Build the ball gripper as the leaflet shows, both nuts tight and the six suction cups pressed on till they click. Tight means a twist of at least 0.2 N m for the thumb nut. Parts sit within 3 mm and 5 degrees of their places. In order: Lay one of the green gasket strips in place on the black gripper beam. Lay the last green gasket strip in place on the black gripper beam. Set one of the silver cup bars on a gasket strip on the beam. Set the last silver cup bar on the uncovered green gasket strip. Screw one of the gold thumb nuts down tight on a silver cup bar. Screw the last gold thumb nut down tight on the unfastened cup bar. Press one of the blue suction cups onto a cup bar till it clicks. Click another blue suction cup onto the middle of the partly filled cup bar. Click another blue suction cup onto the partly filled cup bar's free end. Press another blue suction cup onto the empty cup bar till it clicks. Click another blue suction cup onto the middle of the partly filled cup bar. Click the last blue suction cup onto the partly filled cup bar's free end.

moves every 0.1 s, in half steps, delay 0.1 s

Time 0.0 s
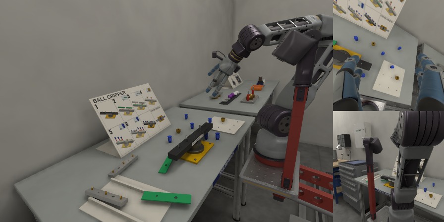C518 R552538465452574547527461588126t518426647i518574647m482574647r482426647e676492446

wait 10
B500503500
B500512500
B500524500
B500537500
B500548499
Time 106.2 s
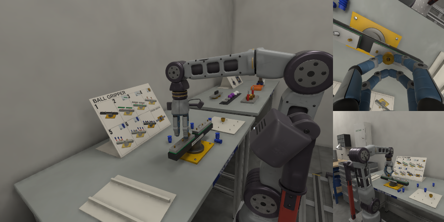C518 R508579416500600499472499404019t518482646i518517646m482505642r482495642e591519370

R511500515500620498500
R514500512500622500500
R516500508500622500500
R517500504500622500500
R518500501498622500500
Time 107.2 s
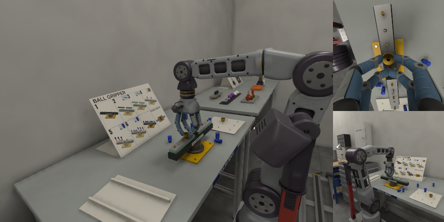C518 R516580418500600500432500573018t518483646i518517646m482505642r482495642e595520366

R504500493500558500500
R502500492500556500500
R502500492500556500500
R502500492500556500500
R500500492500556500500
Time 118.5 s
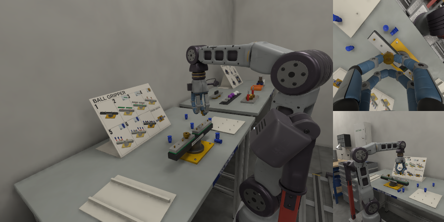C518 R531567443501600500523500403018t519483646i518518646m482504641r482495642e584518367

R478536474500462502500
R490532489500484502500
R497518497
hold
R500500500500500500500
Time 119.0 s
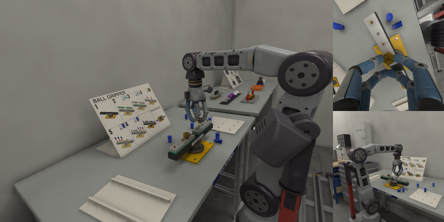C518 R527573438500600500545500411018t519483646i518518646m482504641r482495642e587519365

hold
R500502500
R500506500
R500510500
R500512500
R500512500
R500512498
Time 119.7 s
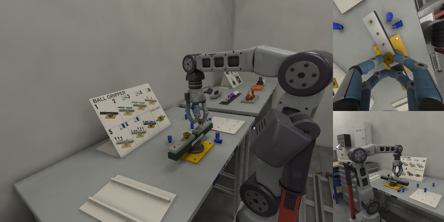C518 R527575438500600500546500411018t519483646i518518646m482504641r482495642e587519365

R500512498
R500512500
R500512500
R500510500
hold
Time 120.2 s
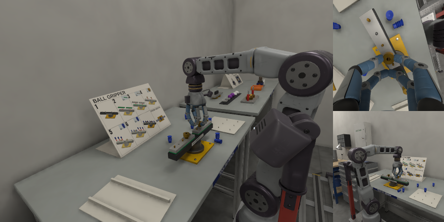C518 R527578438500600500546500411018t519483646i518517646m482504641r482495642e587519365

R500500500
hold
hold
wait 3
R500500502500526500500t500525488i501464481m500478487r500522487
R498500508500558500500t500520491i501470486m500484492r500517491
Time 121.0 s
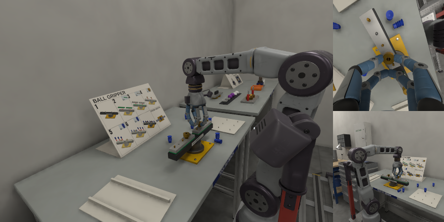C518 R527578438500600500545500410018t519483646i518518646m482504641r482495642e587519365

R498500514500590500500t500517493i501475489m500488494r500513494
R500500516500610500500t500515495i501478491m500491496r500510496
R504500517500620500500t500513495i501480492m500493497r500507497
R508502517500622500500t500512496i501483494m500495498r500506498
R511502515500622500500t500511496i501485495m500497499r500504498
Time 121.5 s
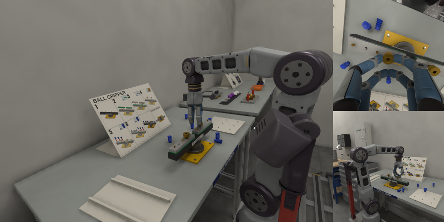C518 R527578441500600500460500408019t519482646i518518646m482505642r482494643e585518367

R514502512500622500500t500510497i501487496m500498500r500502499
R516502508500622500500t500509497i501488496m500499500r500501499
R519502505500622500500t500508498i501489497m500499500r500500499
R520502501500624500500t500507498i501490497m500501500r500499500
R519502497500624500500i501490497
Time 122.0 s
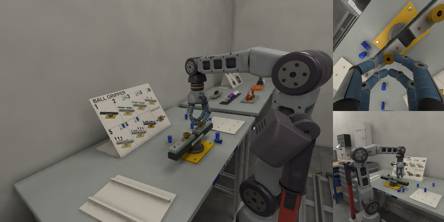C518 R531578444500600500400500492020t518482647i518519647m482506643r482492643e584518367

R517502492500622500500t500506498i501491497m500502501r500498501
R515502489500622500500t500505498i501492497m500502501
R514502485500622500500i501492497m500502501
R511502482500622500500i501492497
R507502481500622500500t500506498i501490497m500499500r500501500
